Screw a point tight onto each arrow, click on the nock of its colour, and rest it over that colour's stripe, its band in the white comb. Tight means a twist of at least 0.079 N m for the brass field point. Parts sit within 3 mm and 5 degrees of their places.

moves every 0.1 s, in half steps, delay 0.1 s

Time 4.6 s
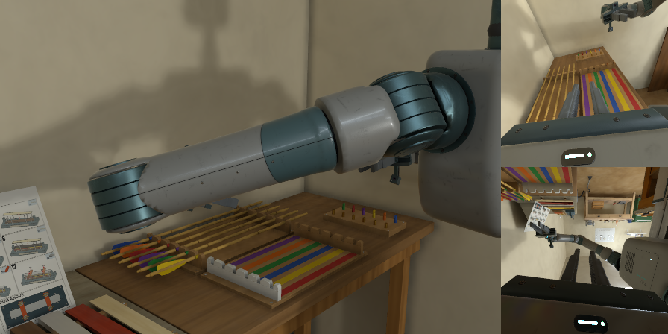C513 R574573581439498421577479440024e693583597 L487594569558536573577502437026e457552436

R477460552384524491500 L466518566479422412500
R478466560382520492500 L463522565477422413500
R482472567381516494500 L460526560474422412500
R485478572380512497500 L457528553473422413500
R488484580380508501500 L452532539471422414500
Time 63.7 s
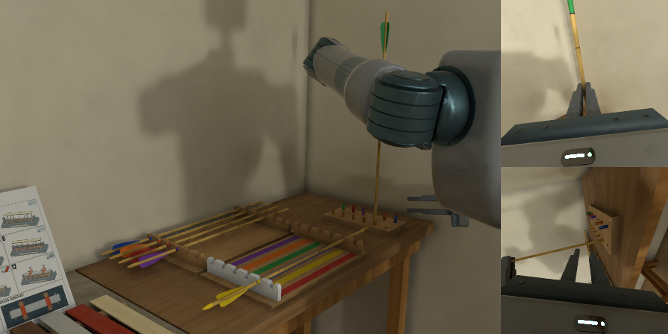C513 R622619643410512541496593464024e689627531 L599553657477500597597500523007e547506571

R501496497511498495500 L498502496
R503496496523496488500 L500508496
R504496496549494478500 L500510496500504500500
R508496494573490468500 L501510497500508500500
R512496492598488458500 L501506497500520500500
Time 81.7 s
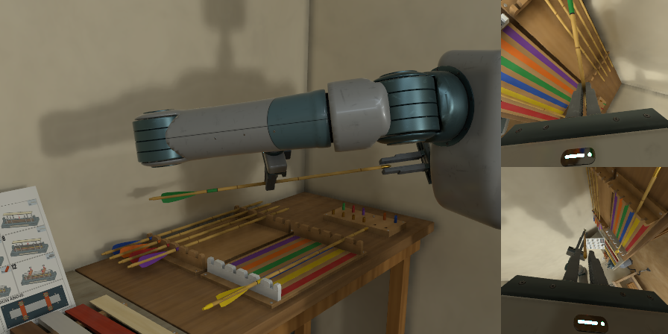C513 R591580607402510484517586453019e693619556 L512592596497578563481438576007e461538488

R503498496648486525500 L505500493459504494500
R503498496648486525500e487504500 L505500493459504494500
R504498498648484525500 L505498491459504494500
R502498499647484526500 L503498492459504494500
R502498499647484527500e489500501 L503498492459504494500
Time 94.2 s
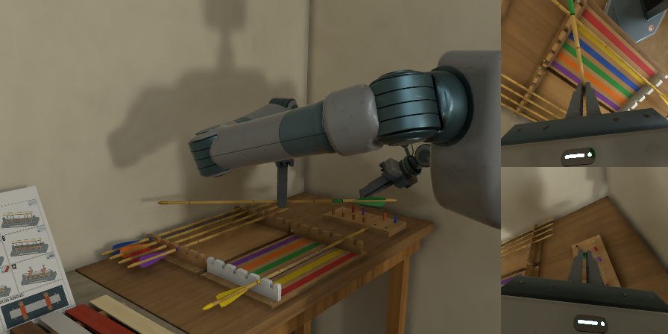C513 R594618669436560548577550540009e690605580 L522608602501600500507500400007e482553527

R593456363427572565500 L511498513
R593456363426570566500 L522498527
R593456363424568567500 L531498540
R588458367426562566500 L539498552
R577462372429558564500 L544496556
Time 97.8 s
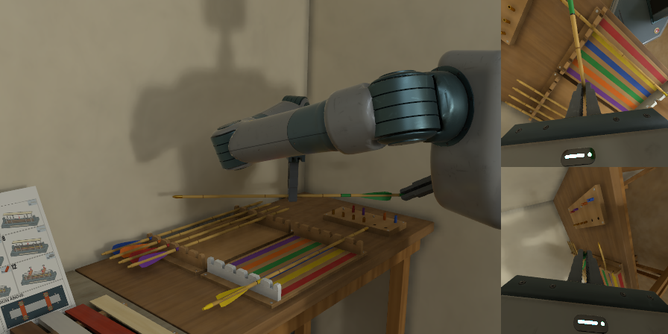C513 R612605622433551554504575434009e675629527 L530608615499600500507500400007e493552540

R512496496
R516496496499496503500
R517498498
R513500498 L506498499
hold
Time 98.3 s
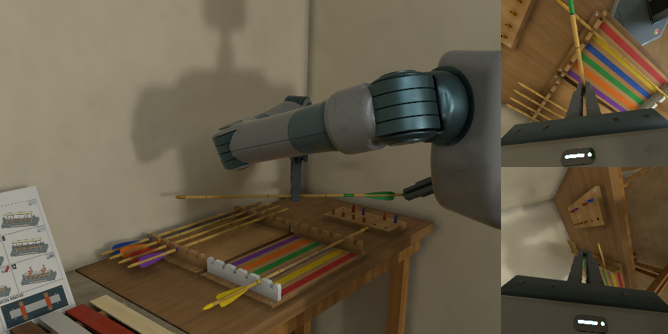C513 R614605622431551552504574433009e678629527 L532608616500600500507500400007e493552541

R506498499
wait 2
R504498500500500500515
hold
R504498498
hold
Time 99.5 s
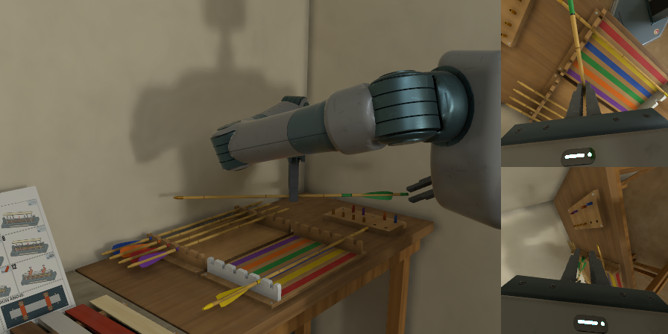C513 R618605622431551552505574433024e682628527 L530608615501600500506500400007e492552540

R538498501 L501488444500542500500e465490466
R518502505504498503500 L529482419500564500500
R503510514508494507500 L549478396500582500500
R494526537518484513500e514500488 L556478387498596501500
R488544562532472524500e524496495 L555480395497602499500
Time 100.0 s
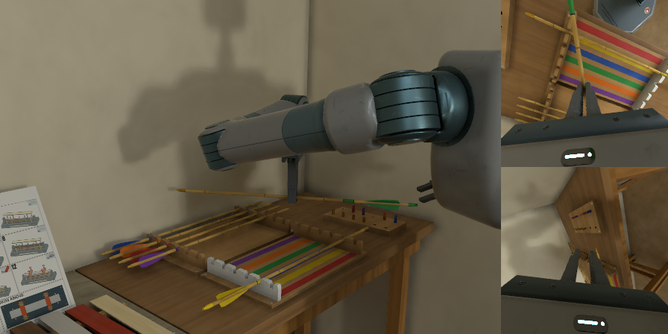C513 R625605623430549552504575434024e688628526 L530605604500600501474501403007e485550532

R487556582542466531500e528494511 L543484416497604499500
R491560589546466535500e520492530 L530490443497606499500
R497550580540474531500 L515494468498606501500
R500534558532484524500 L505500482498606501500
R501518533519492515500 L487512487499604503500
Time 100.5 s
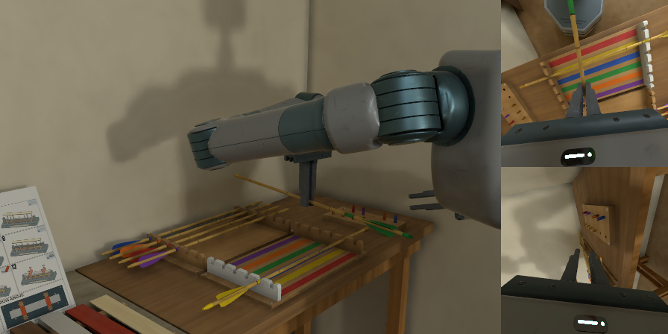C513 R622616638412521543501590456024e692627528 L538603588500600500416500446007e481549527

L470530484501604506500
R499500503 L448550477503602510500
L429570470504602513500
L417586468505598515500
L417596468505592515500
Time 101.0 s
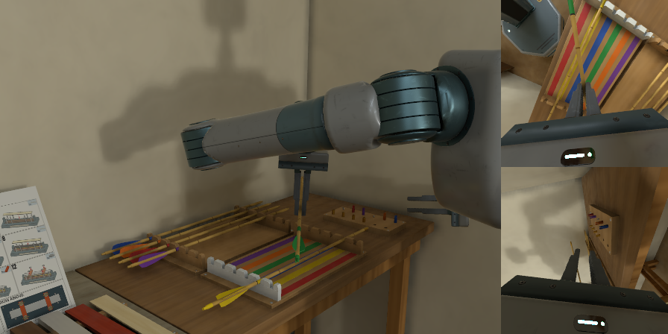C513 R622618642410512541496593464024e691626531 L533608586496600501401496510007e477549522

L430596472504578513500e473520437
L447592479504558512500e483520453
L467572487502536508500
L485546492502518504500
L496520496
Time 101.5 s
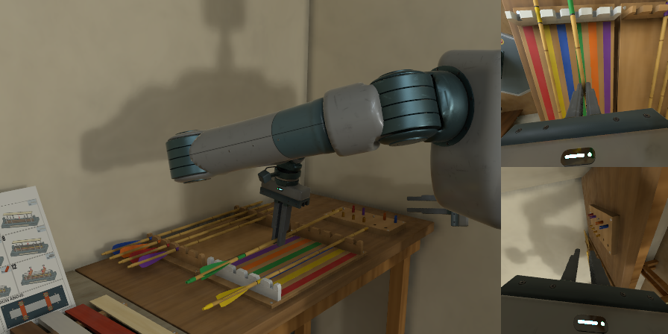C513 R622618643410512541496593464024e691626531 L518629580489599508424487563007e471553510

L499506498
hold
hold
hold
L504502498
L504506498500502500500
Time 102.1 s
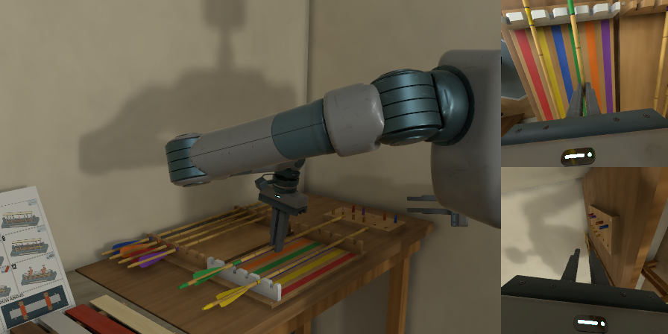C513 R622618643410512541496593464024e691626531 L517632580489599509426486565007e471554508

L504518498
L502526499
L502528499
L502522499
L502512499
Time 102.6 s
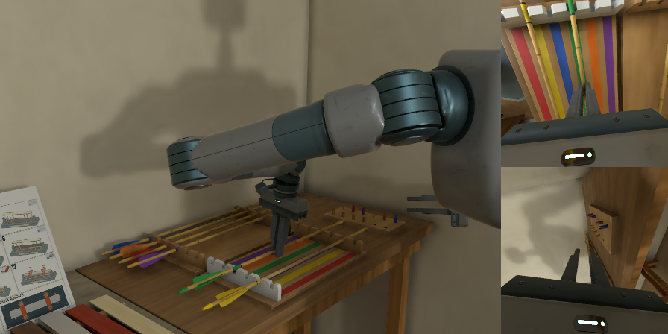C513 R622618643410512541496593464024e691626531 L517636580489599509426486566007e472556508

L502506499500500500515
hold
hold
hold
L501496497
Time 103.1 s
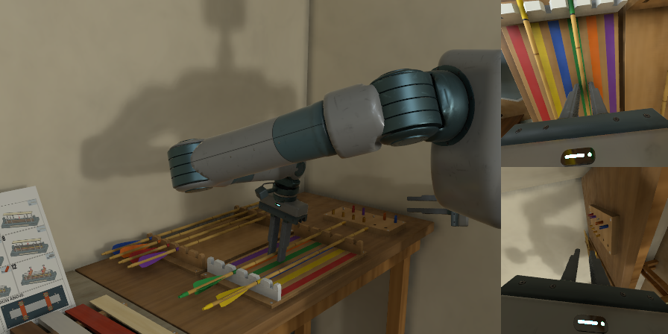C513 R622618643410512541496593464024e691626531 L517638580489599509426486566022e472557508

L501484497
L501470497
L494452505501500502500
L481442516
L455450540502500504500
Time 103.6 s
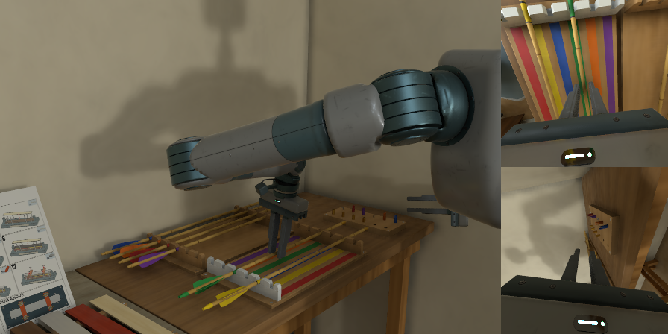C513 R622618643410512541496593464024e691626531 L517634580489599509426486566022e472555508

L428466562504500504504
L400482586506500508500
L382490601508500507500e507480528
L375494609509500509500e513480540
L374496610509500509500
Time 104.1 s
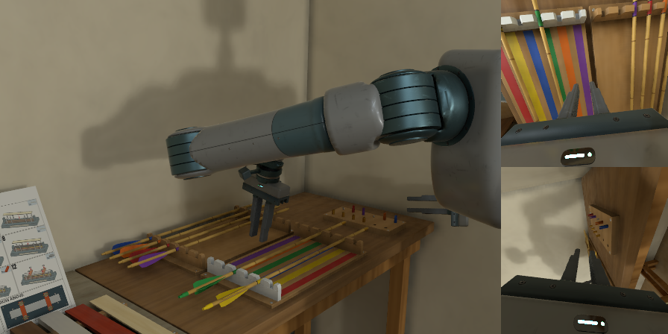C513 R622618643410512541496593464024e691626531 L502628593486598511427482565026e472550511

L385496597509500509500
L402496582508500507500
L433496558507500505500
L458496537
hold
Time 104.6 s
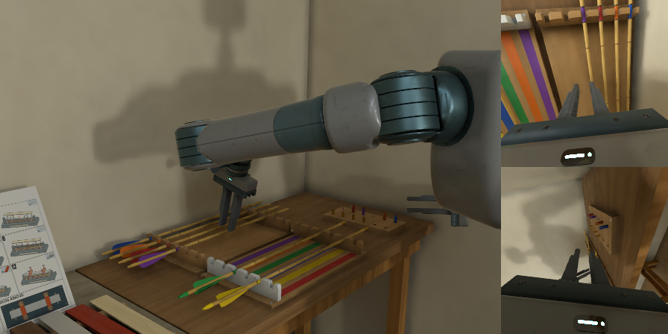C513 R622618643410512541496593464024e691627531 L480627613482597516427476564026e475548519

hold
hold
L500498500501500502500
hold
hold
L500508500
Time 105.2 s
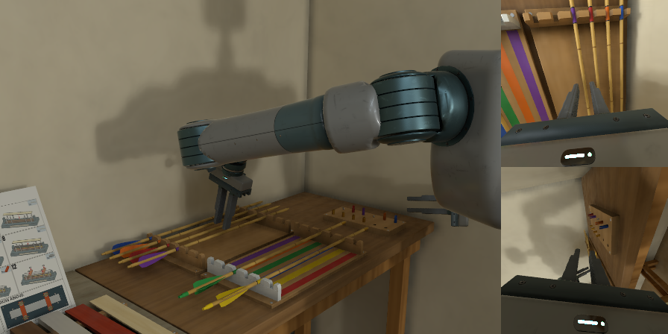C513 R622618643410512541496593464024e691627531 L478627615481597517428474564026e476548521

L496522502
L494542505
L490556507
L490552507
L494538505
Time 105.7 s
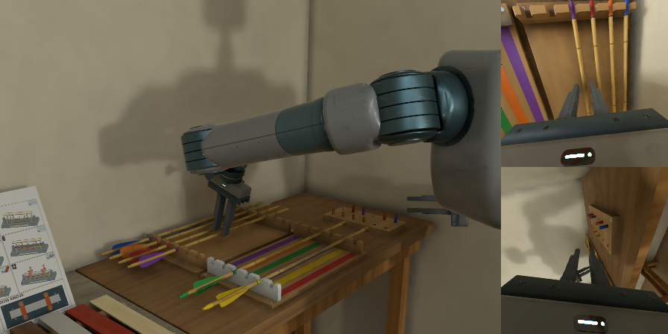C513 R622618643410512541496593464024e691627531 L476634616481597517428475564026e478551522

L496520502
L500506500501500502474
hold
hold
hold
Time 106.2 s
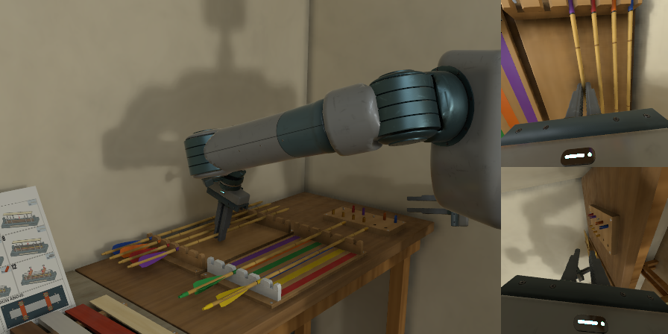C513 R622618643410512541496593464024e691627531 L475638617480597517428474564008e479553523

hold
L501494497
L501488497
L501466497
L504440498
L506414499504502507500e484458495
L513400498505502515500e483450497
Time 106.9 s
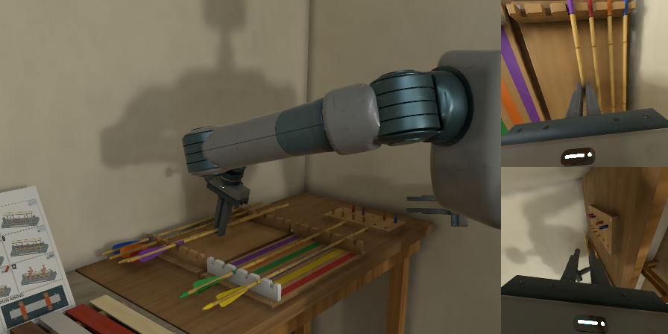C513 R622618643410512541496593464024e691627531 L476633617480596517428474564007e478552522

L520396499510506533500
L530396501513510549500
L541388511518516567500
L550376520520524577500
L561362532519530584500
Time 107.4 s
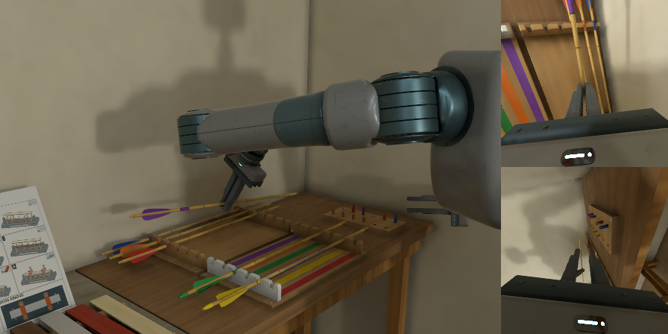C513 R622618642410512541496593464024e691627531 L480612618454585528444449565007e475542522

L571350543515536584500e544448574
L584342557510540584500e556438586
L597338566505544582500e565428591
L617340574500548580500e575418592
L635344578496550578500e586414592
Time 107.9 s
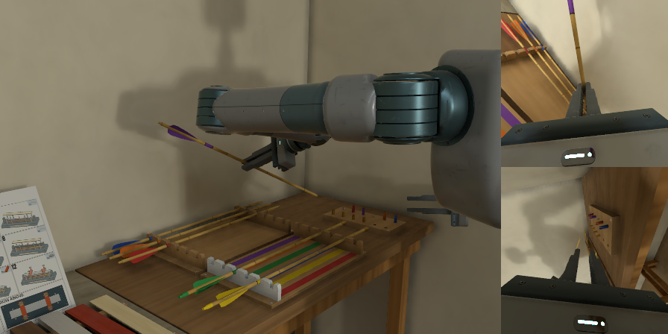C513 R622618643410512541496593464024e691626531 L494584627428549549495426567007e484532536

L656352581493550575500e599410592
L673362584489548572500e611408588
L691376584486548572500e621408583
L704392582485550568500e631414576
L714410577484550566500e635418565
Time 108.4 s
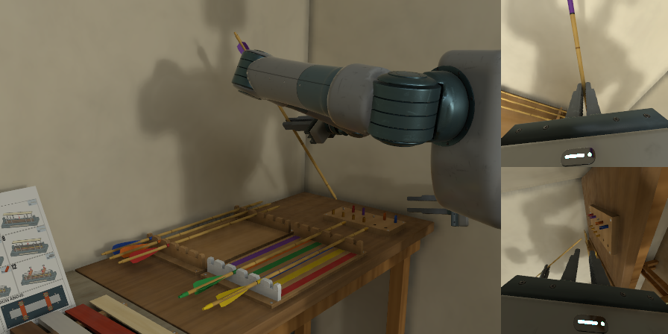C513 R622618643410512541496593464024e691627531 L530553645435511575560447560007e504513554

L721426571482550563500
L721446562482550558500
L714464554481550552500e622448534
L684488543484544544500e602466525
L647506532486538534500e580480518
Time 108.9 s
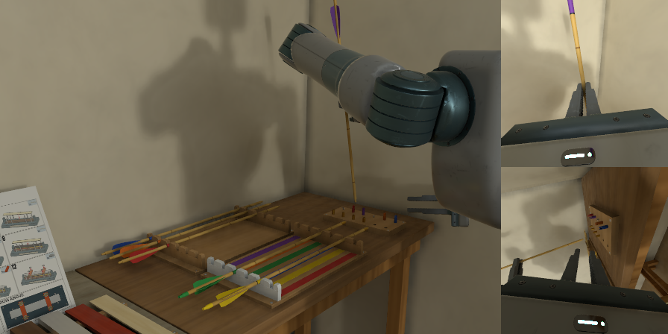C513 R623619643410512541496593464024e691627531 L575540659462499593592486537007e532498565

L597528519490526521500
L554544509494516510500
L521546503
L506538499
L501524497
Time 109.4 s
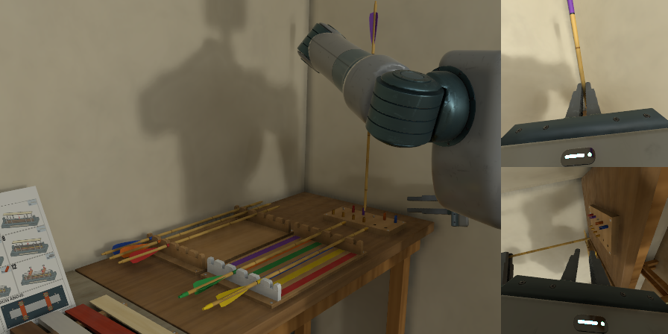C513 R622619643410512541496593464024e691627531 L592547663476500597597500524007e543498568

hold
L498504496500500500500
L498500496
hold
hold
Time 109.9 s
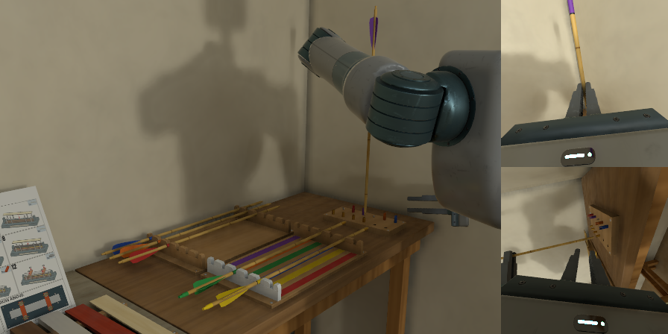C513 R622618643410512541496593464024e691627531 L592550663477500597597500523007e544501569

hold
hold
hold
L497496495
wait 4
L497498499
hold
L498504501
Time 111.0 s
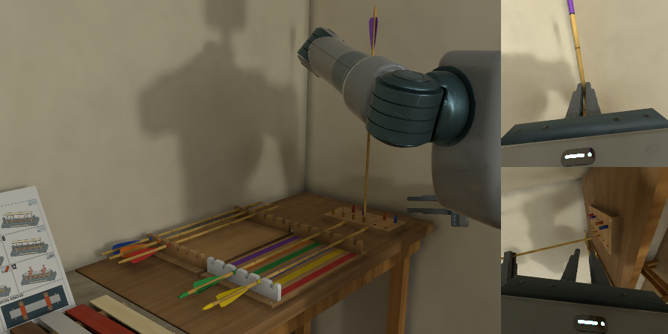C513 R622618643410512541496593464024e691627531 L591550663477500597597500523007e543501569

L497510499
L499516498
L499518498e496528504
L498514496e488534504
Le486534503
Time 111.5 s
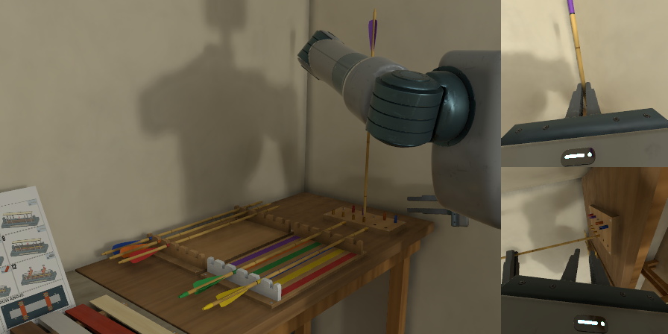C513 R622618643410512541496593464024e691627531 L591552663477500597597500523007e543503569

hold
hold
hold
hold
R500498496511498495500 L501502497
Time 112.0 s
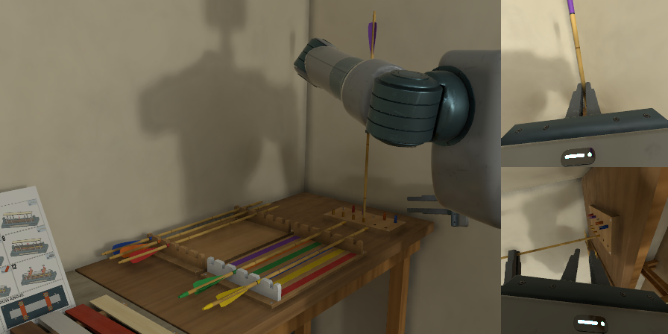C513 R622618643410512541496593464024e691626531 L591553663477500597597500523007e541507570

R502498495524496490500 L499508498
R504496494549494478500 L499512498500504500500
R508496494573490468500 L499510498500508500500
R512496492599488456500 L501506497500520500500
R513498491613484449500 L503506496500532500500
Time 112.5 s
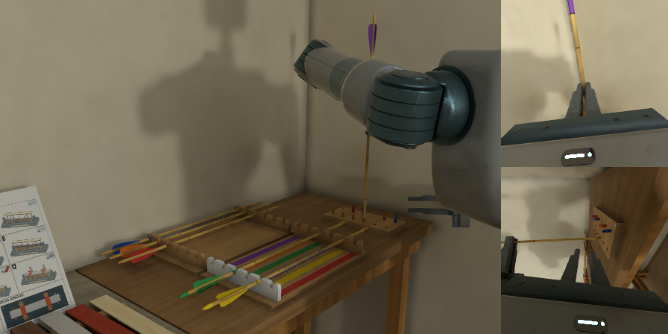C513 R623618642410512541506599485024e693626531 L591554664478500598598500522007e541508570

R513498491619484448500 L504506498500538500500
R513496494617484449500 L503506496498540501500
R513496494600486455500e513498498 L501506497498530501500
R511496495581490464500e508498498 L500504496
R506496495551494477500e504500498 L500492496498508501500
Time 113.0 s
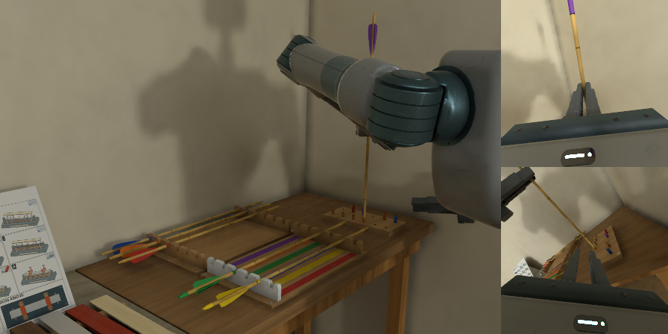C513 R626618641410512541535577554024e698625530 L592554664499499600600499501007e530505566

R503498496530496488500 L500476496
L497456495
L486436489500496496500
L455436473502484486500e476466483
L416444452502470472500e461482479
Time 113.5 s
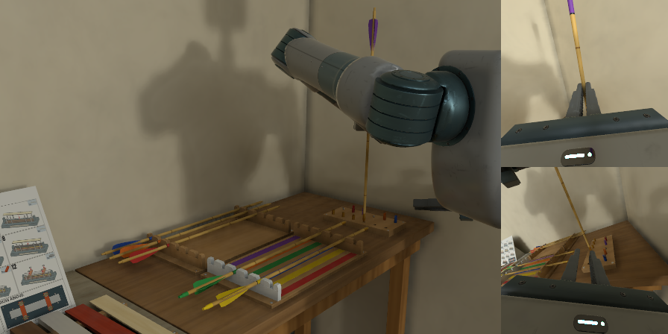C513 R627618641410512541541552575024e699625530 L592551664504500600600500496007e527501564

L367456425500450455500e439498472
L323470400497434439500e420516464
R498496496504500498500 L296488380490422427500e404528454
R496490493511498495500 L286510370482416419500e391532442
R491480482530492488500 L293538366472416416500e387540433
